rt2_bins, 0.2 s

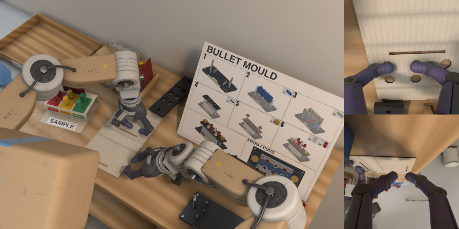R 373 110 59, -4 74 -67, -100 -6 0, 12, tips 0 -15 146, 0 14 147. L 505 205 -2, 1 0 -100, -7 100 0, 24, tips 0 21 129, 0 -19 130. Base. Camera -45 -341 1009, 51 37 -77, 56 -83 -3

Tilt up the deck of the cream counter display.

0 128 128 128 128 128 128 230 128 128 128 128 128 128 126 126 130 128 128 128 238 128 128 128 128 128 128 128 128 128
